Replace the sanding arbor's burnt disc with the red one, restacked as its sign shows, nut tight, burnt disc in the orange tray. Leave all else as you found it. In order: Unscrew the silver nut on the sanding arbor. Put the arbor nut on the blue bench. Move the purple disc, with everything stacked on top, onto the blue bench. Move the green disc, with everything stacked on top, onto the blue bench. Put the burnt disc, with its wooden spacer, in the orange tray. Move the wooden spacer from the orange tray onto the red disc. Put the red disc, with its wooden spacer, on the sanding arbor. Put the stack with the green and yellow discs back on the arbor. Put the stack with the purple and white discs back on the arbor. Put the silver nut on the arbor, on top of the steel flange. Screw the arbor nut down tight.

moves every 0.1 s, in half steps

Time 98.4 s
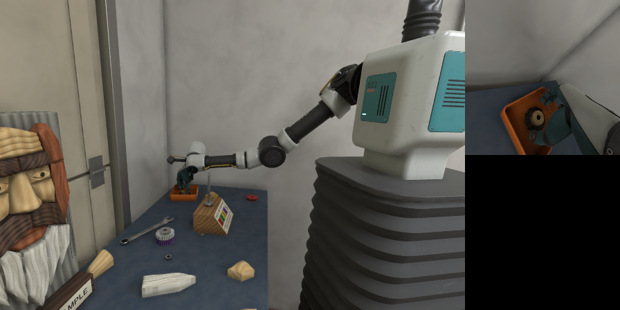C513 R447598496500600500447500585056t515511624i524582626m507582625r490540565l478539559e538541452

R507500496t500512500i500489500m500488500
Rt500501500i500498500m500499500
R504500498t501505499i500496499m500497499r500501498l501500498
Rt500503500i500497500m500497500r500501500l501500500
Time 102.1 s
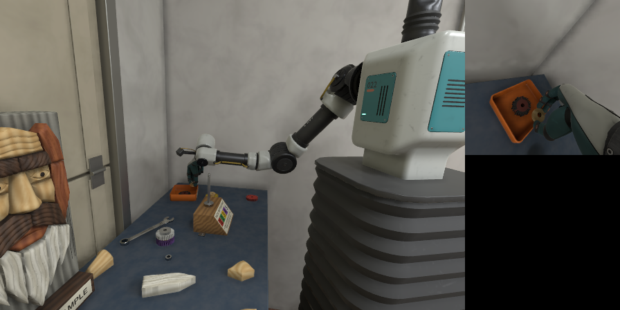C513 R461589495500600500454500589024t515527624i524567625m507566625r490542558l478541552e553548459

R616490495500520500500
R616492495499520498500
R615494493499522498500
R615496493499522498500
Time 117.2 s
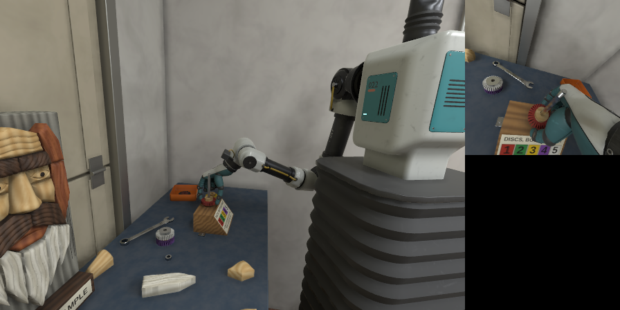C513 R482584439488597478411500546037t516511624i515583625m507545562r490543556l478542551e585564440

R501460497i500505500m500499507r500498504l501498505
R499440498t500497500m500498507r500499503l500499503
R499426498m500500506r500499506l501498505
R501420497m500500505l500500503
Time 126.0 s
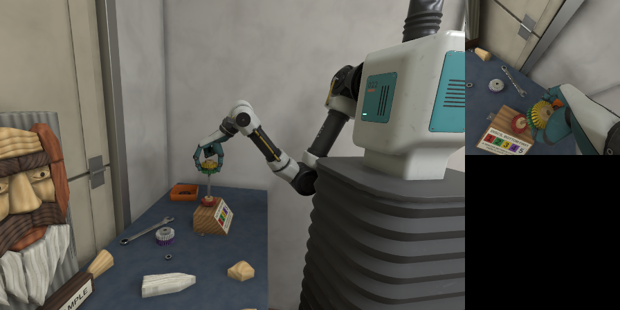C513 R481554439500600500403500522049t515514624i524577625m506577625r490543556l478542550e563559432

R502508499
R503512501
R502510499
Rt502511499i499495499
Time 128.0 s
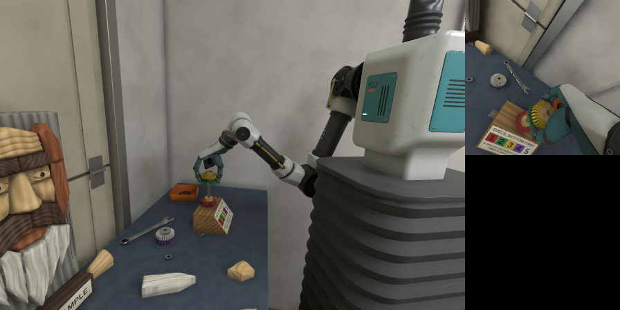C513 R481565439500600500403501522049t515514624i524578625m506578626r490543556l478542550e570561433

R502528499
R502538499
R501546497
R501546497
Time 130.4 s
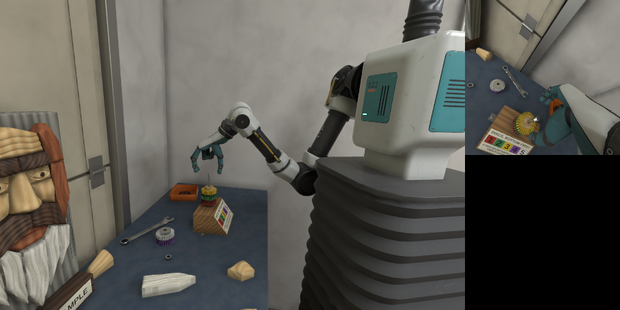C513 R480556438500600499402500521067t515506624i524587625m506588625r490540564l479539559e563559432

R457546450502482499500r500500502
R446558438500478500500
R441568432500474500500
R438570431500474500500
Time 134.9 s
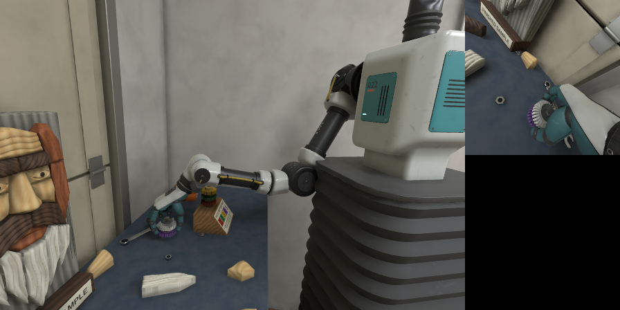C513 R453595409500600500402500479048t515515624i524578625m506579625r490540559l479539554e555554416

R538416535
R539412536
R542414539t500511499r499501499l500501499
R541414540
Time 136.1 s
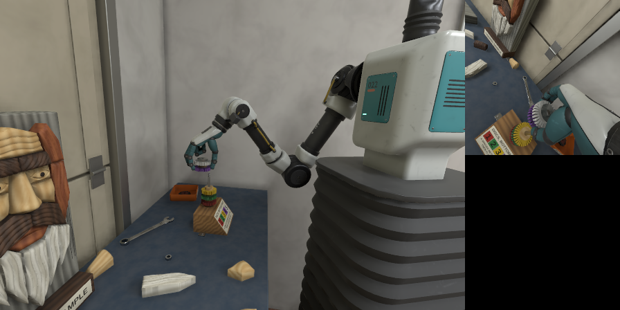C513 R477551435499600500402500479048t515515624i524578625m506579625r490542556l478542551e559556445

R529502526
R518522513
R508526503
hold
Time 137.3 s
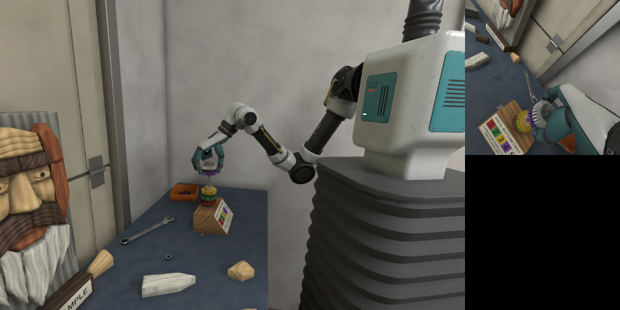C513 R481557439500600500402500479048t515515624i524578625m506579625r490542556l478542551e567557455

hold
hold
hold
R501504497
R501510497
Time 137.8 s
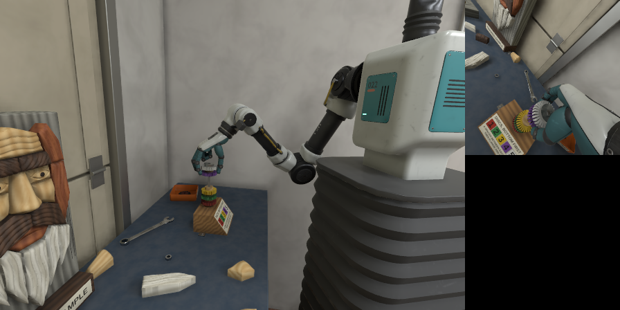C513 R481557439500600500402500479048t515515624i524578625m506579625r490542556l478542551e567557455

R503516496
R503516496
R501516497
R501516497
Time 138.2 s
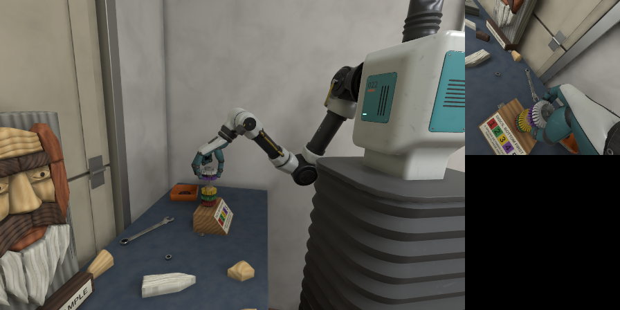C513 R482561439500600500402500479048t515515624i524578625m506579625r490542556l478542551e569558454

R501516497
R501514497
R501516497t499510499i500495500r500501500
R501516497
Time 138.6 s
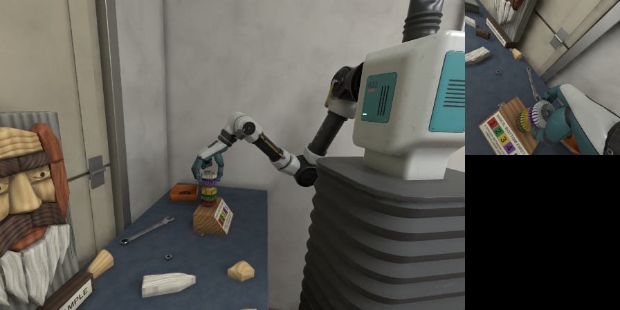C513 R481565439500600500402500479048t515515624i524578625m506579625r490542556l478542551e571558453

R501518497
R501514497
R501508497
hold
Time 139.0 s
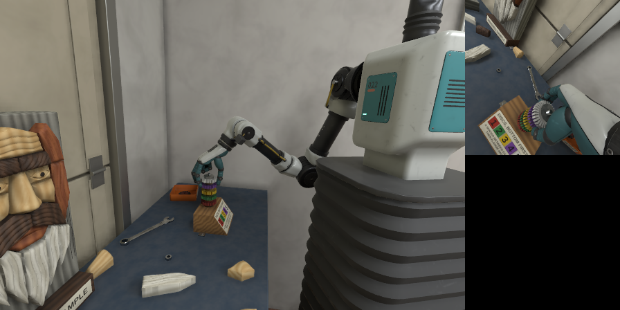C513 R481568439500600500402500479048t514515624i524578625m506579625r490543556l478542551e573559452

hold
Rt501511498
hold
hold
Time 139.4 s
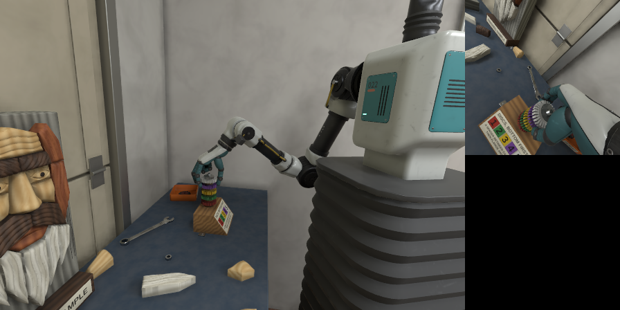C513 R481568439500600500402500479048t514515624i524578625m506579625r490543556l478542551e573559452

hold
R501498497498498501500t501505500i500497500m500497500
Rt500500501i500499500m500499500
R502498499500498500500t500498500i500502500m500502500
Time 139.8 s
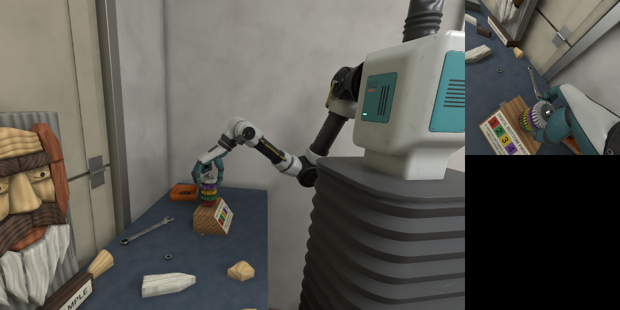C513 R481568439500600499402499478050t514513625i524578626m506579625r490543556l478542551e574559454

R501494497t500496500i500505500m500505500
R501480497t500493500i500509500m500508500r500499502l500499501
R499462498m500506500r500500504l501498505
R499442498t501496500i500503500m500503500r500499504l500499503
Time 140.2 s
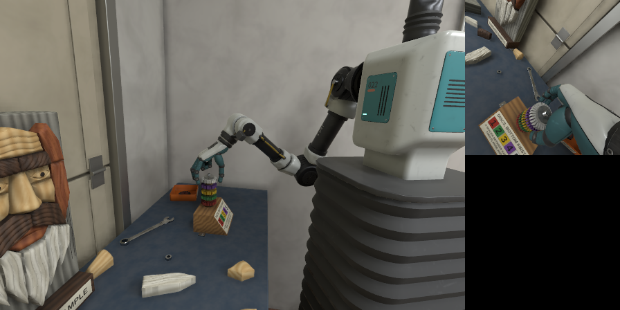C513 R481564439500600500403500478064t514507625i524587626m506587625r490542559l478540554e572558454

R499432498501502502500t501499500r500497504l501498504
R501436497r500498504l501498503
R503450496r500499505
R501470497l500500502
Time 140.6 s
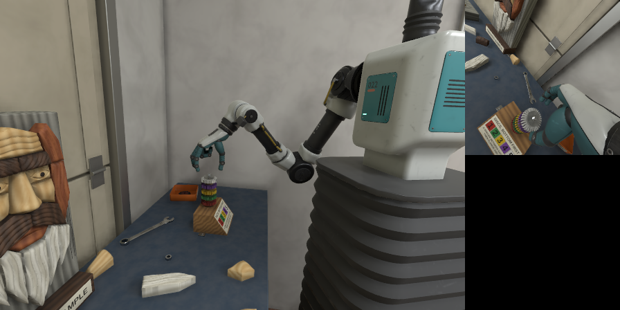C513 R481553439499600500402499478065t515507625i524587626m506587625r490540564l479538557e566556455

hold
Rr500500501l500500501
Rl500500501
hold
Ri499501500m500499500
Rt500496500i497506500m499487496
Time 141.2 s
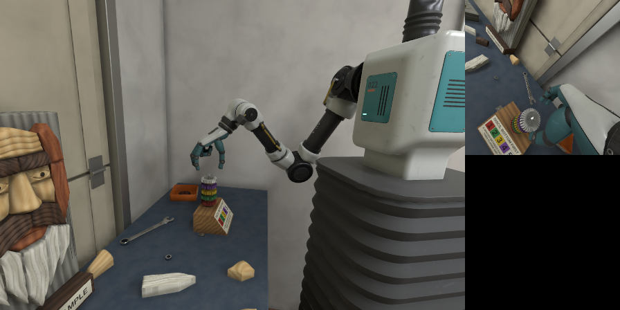C513 R481553439499600500402499479065t515507625i524587626m506586625r490540566l478539559e565555456

Rt500489500i495513500m499466480
Rt500484499i494515499m499461461
Rt500486498i494512498m500473460
Rm501491475
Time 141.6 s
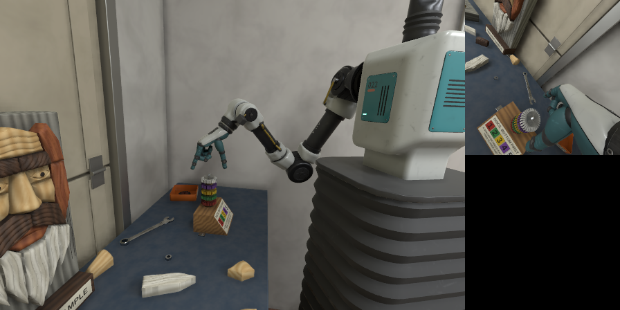C513 R481553439499600500402499479069t515490623i516605624m505544584r490540566l478539559e565555456

Rt500496499m501497490
Rm501499494
Rm500500495
hold
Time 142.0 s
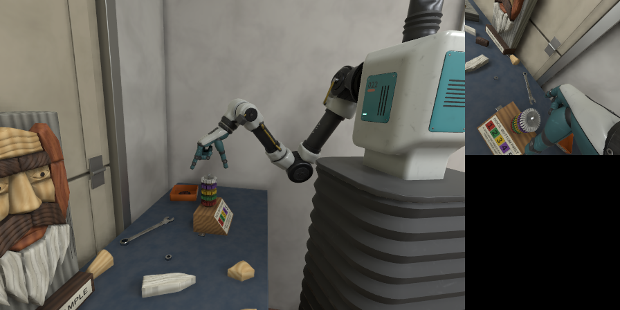C513 R481553439499600500402499479072t515487623i515605624m506543575r490540566l478539559e565555456

hold
R495504480500494500500t500516501i499489501
R485512463500488500500t500517500
R475526437500478500500t500514497i500487499
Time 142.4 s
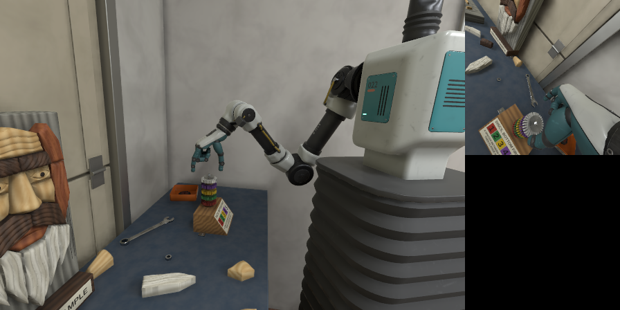C513 R480555435499600500404499473051t515502624i515594625m506544574r490540566l478539559e563557451

R466538421500470500500t500510492i500488490
R462550407500464500500t501512484i501486483
R459556406500462500500t501510486i501489485
R459562406500462500500t501511491i502490492
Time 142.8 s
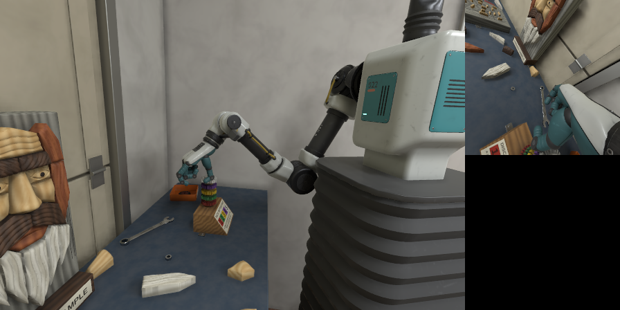C513 R472565417500600500413500451029t516516608i516577608m506544574r490540566l478539559e559558431

R460564408501462502500t501510497i502490498
R464568411501462502500t500502499i500498499
R465572414498462501500t500503499i500498499m500500498r500500498l501501499
R467576418498462501500t500500499i500497500m501500500r500500501l501500500
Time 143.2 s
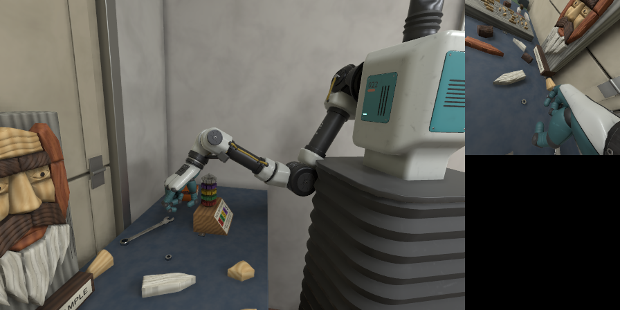C513 R464580400500600500429500430020t517522606i517571607m506544573r490540565l479539559e555555419

R468582424499462503500t500502500m500500501r500500501
R474588435501464502500t500499500i500500501m500500501r500500501l500500501
R480588447500466500500t500503500i500498500m500500499r500500499l500501500
R488574468500474500500i500499500m500500499r500500499
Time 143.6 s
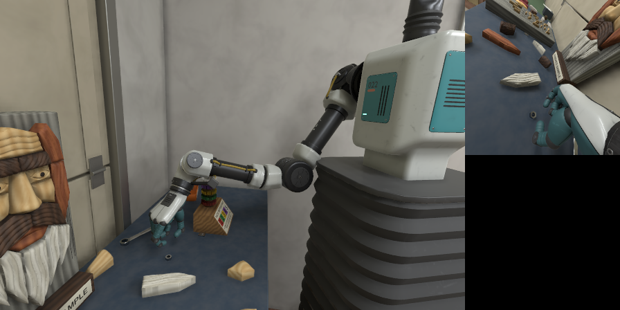C513 R459597388501600500448500415016t517524606i517568608m506544574r490540566l479539559e548550414

R495554485499480503500t500501500i500498499
R500530496i500501500m500500501r500500501l500500501
Rt501500500i500501500
hold
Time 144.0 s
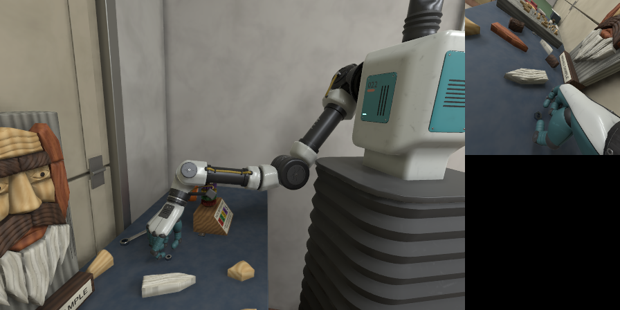C513 R458603387500600499454499411016t517525606i517568607m506544574r490540566l479539560e546548414

hold
hold
hold
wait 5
R502504499500512500500
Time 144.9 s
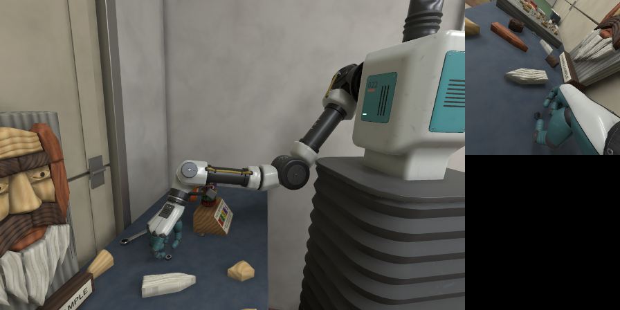C513 R458603387500600499453499412015t517525606i517568607m506544574r490540567l479539560e546548414

R500510500500522500500
R502516499500522500500
R499514498502514499500
R501516497502508499500
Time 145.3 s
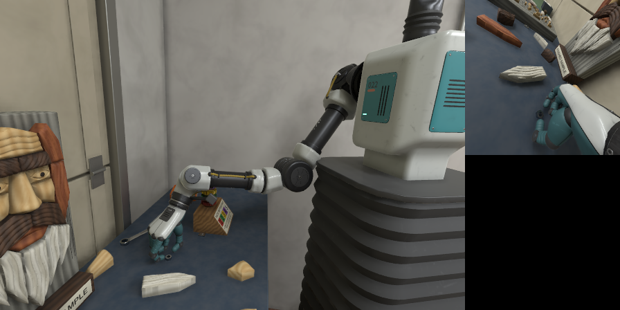C513 R458606387500600500443500418015t517525606i517568607m506544574r490540567l479539560e548549413

R501514497
hold
hold
hold
Rt500505500i500496500
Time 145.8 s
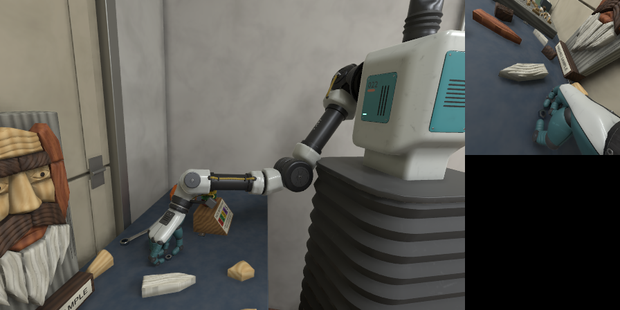C513 R458608387500600500441500419015t517525606i517568607m506544574r490540567l479539560e548549413

hold
Ri500496500
Ri500496500
Rt500501500i500496500
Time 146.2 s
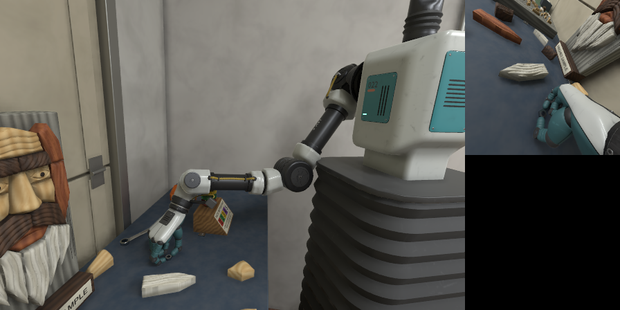C513 R458608387500600500441500419008t518530606i518564607m506544574r490540567l479539560e548549413

Rt500502500i500496500
Rt500503500i500496500
Rt500503500i500496500
Rt500500499i500499499r500500499l500500499
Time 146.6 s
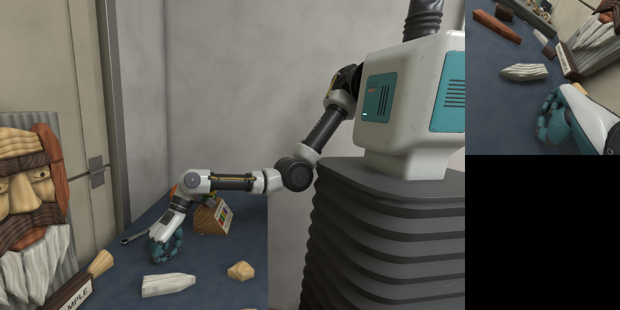C513 R458608387500600500441500419005t517532607i518560608m506544574r490540567l479539560e548549413

Rt501503498i501497498m500500497r500500497l500500498
Rt501506497i501494497l501500497
R502498499m500500497r500500497
R502494499t500506498i501493498m500500497r500500497l501501497
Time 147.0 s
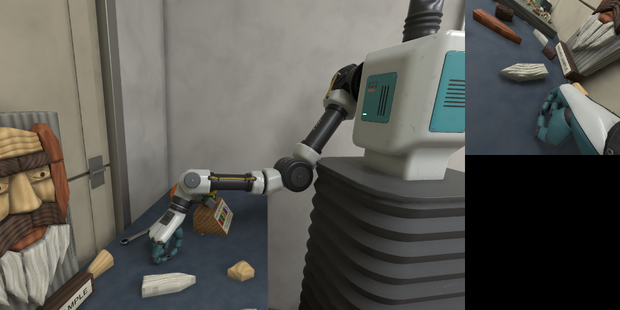C513 R458608387500600500441500419004t518533606i518560607m506544571r490540563l479540557e548549413

R502486499i501493497m500500497r500500497
R503472501500498500500m500500497r500500497l500500498
R504458503500492500500t500507497m500500497r500500497l500500498
R508440512500486500500
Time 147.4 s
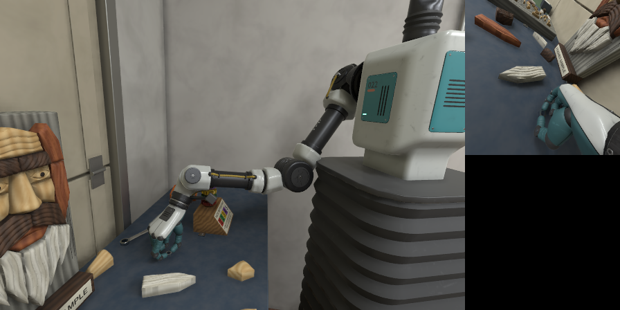C513 R458604387500600500443500418004t518533606i518560608m507544568r490540560l479540554e548550413

R513424525500480500500m500500497r500501497l500501498
R520412539500478500500
R525410550500474500500m500500497l500501498
R529410562500474500500m500501498r499501499
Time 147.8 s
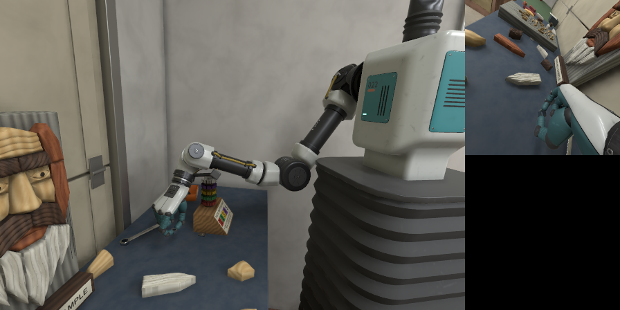C513 R461588394500600500456500410004t518533606i518560608m507544564r490541557l478541552e548550419

R532414567499472498500
R534418570499472498500
R534422577499472498500r500502499
R536428580500474500500
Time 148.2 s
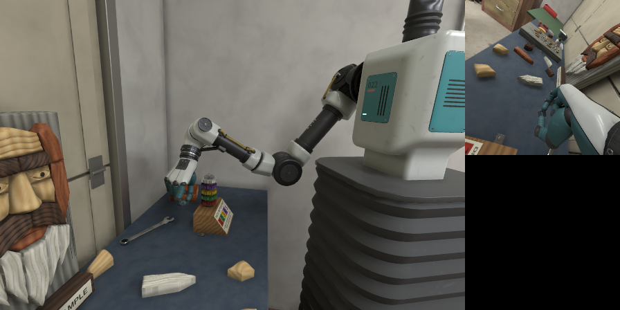C513 R467573408500600500473500404004t517533606i518560608m507545563r490542556l478542551e545550432

R539432581500474500500
R540436583501472497500
R540440587501472497500
R539452586499474498500
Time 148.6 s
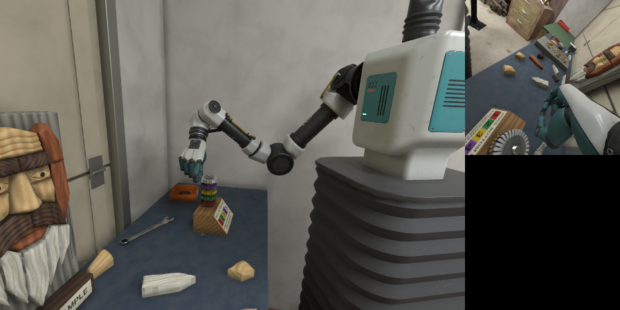C513 R475561425500600500491500400004t517533606i518560608m507545563r490543556l478542551e545546452

R537468578499478498500
R531486561499482498500
R520506539500486500500
R513516520
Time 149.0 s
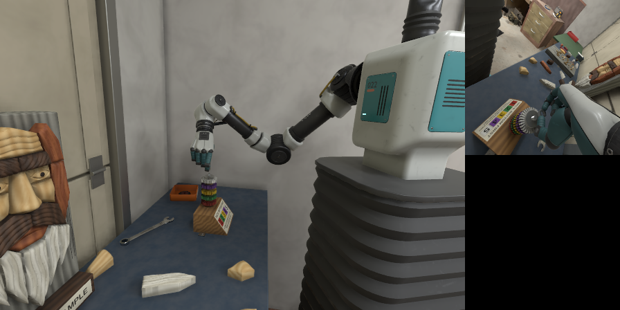C513 R480558438500600500504500400004t517533606i518560608m507545563r490543556l478542551e548541467

R505510506499496498500
hold
hold
hold
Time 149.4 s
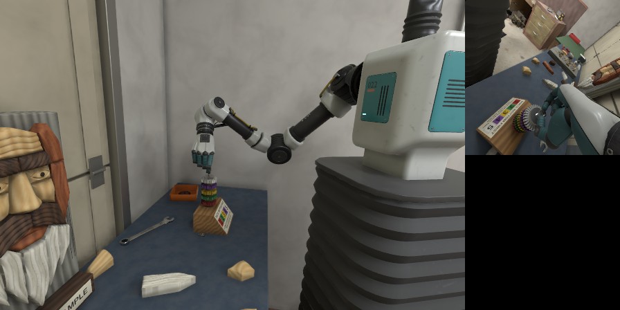C513 R481559439501600499506499400004t517533606i518560608m507545563r490543556l478542551e548541468

hold
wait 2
R501502497503500501500
R501508497
R501512497
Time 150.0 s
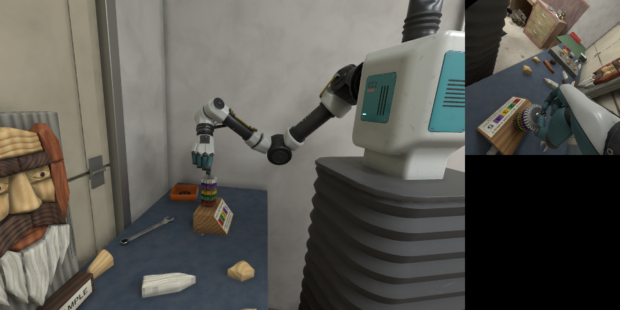C513 R481561439500600500506500400004t517533606i518560608m507545563r490543556l478542551e548541467

R502510499
hold
hold
hold
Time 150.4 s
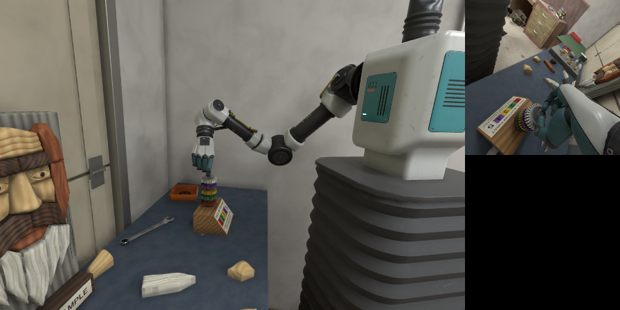C513 R481562439500600500506500400004t518533606i518560608m507545563r490543556l478542551e549542467

R502498499500512500500
R502498499500526500500
R503498501499548498500
R503498501501568497500
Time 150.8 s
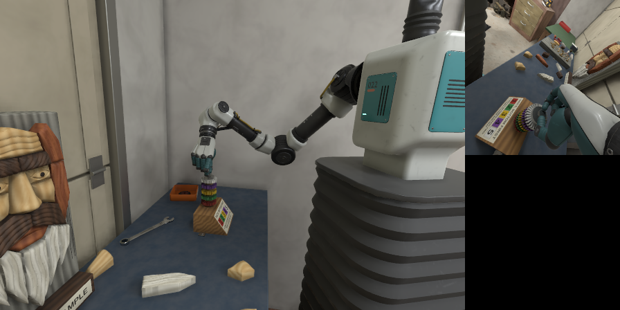C513 R481562439501600500484500401004t517533606i518560608m507545563r490543556l478542551e553543470

R503498501501590497500
R503498501499606498500
R503498501497612499500
R504498500497614499500
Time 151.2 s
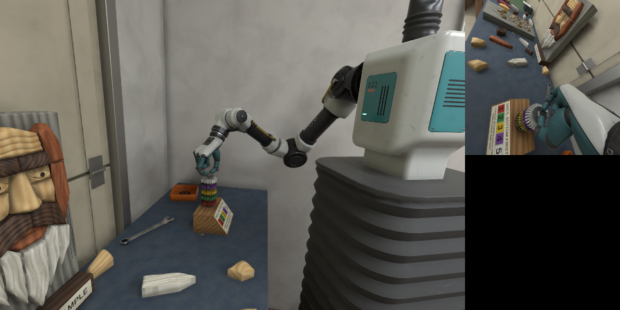C513 R481562439502600498424500435004t517533606i518560608m507545563r490543556l478542551e565546475

R504498498500610500500
R504498498502602499500
R504498498502600499500
R504498498502598499500
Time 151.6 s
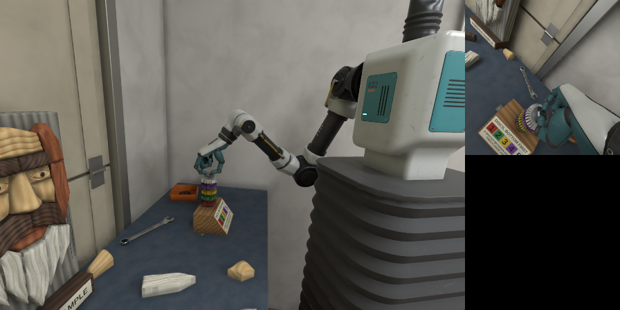C513 R481562440500600496400500500004t517533606i518560608m507545563r490543556l478542551e570558452

R503498496502600499500
R503498496502606499500
R503498496500610500500
R504498495500614500500
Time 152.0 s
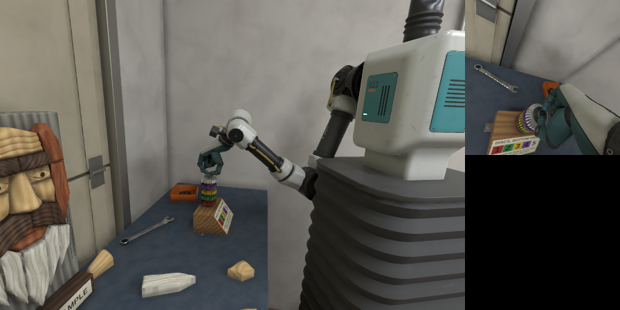C513 R482562440497600496425500566004t517533606i518560608m507545563r490543556l478542551e567560423

R504498495498614501500
R502498495499618503500
R502498495500604504500
R502498495499564503500
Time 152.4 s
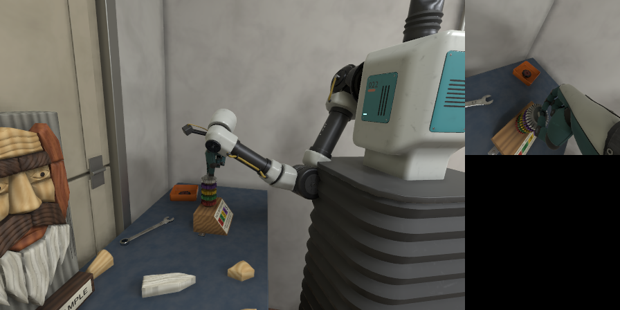C513 R482562439493600499489500599004t517533606i518560608m507545563r490543556l478542551e558555412

hold
Rt502506498i502492496
R501496497500500500500
hold
Rt501505498i501493496
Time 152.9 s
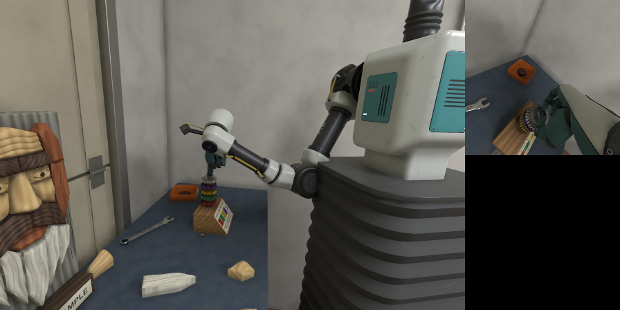C513 R482562439493600499493500600004t518533606i519560608m507545563r490543556l478542551e556554411

R501498497500494500500t500502499i500497498
R501498497499486498500t500499500i500501500
R501498497501466497500t500497500i500503500
R500498500503446496500t500495501i500504500
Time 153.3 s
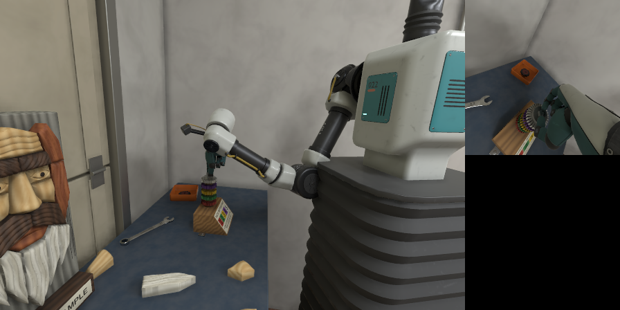C513 R482562439494600498483501599006t518532606i519562608m507545563r490543556l478542551e558554412

R500498500502424495500t500495500i499506500m500499504r500499502l500499502
R500496500502406495500t500498500i499504500m500500506r500498506l500499503
R501496502503394496500m500500506r500499504l501497504
R501496502504392498500m500500506r500497504l501499505
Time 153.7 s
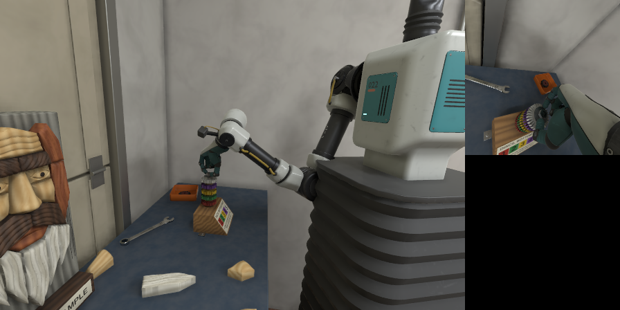C513 R482562439499600498430501572013t518527607i518567608m507544569r490541560l478540554e565559418

R500496500504394500500m500499505r500498504
R499496498504394500500l500500503
R499498498502396499500
R499498498500398500500m500500501r500501502l500500502
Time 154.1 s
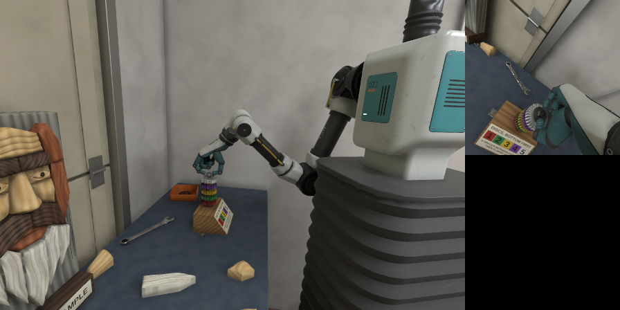C513 R481562440500600501400500508012t518528607i518567608m507543573r490539564l479539558e569560441

R501498497500400500500
R502496495500400500500
R500496496500396500500
R498496496500396500500
